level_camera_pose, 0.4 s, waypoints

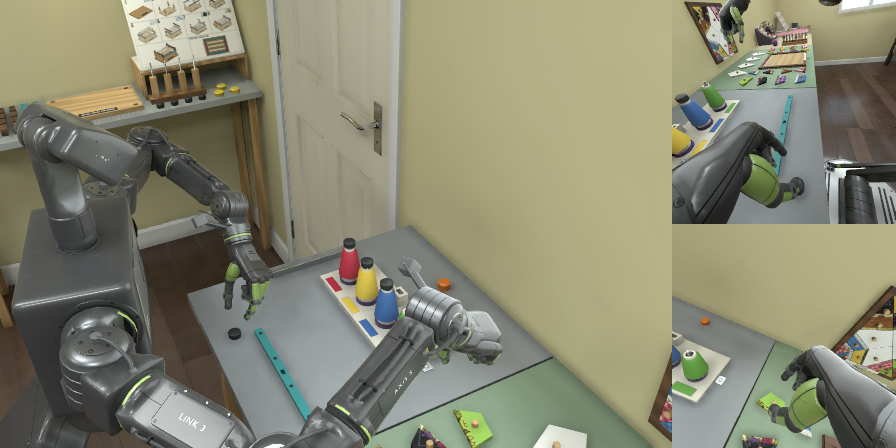R 184 783 793, -12 95 28, 91 -1 41, 23, tips 15 20 124, 15 73 125, 7 43 74, -10 40 66, -22 39 59. L -234 902 1055, -29 88 -37, -80 -1 60, 25, tips 15 -19 125, 15 -74 125, 6 -44 74, -10 -40 66, -22 -39 59. Base. Camera 978, -2 55 84, 100 3 0
R546696448488595528591499541023t500500500i500500500m500500500r500500500l500500500 L442725514471588463420499560025t500500500i500500500m500500500r500500500l500500500 B500500500

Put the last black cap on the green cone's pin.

R546696448488595528591499541024t501500500l501501501 L438737514467588467427499569025m500500499
